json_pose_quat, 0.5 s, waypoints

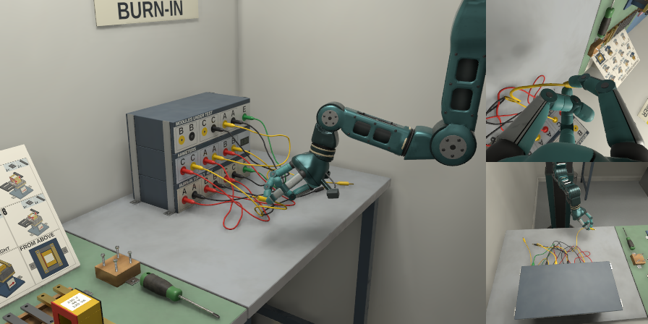R 429 173 966, 53 60 -59, 39 45 81, 19, tips 0 30 106, 11 6 150, -10 6 150. Base. Camera -133 1079 1441, 55 -77 -34, -82 -58 -1
{"arm": {"position": [0.429, 0.173, 0.966], "rotation": [0.161, 0.316, 0.835, 0.422], "gripper": 0.019, "thumb": [0.000, 0.030, 0.106], "index": [0.011, 0.006, 0.150], "middle": [-0.010, 0.006, 0.150]}, "base": [0.000, 0.000, 0.000]}

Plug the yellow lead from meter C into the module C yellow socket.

{"arm": {"position": [0.467, 0.121, 1.007], "rotation": [0.270, 0.438, 0.741, 0.431], "index": [-0.010, -0.006, 0.134], "middle": [0.011, -0.006, 0.134]}}
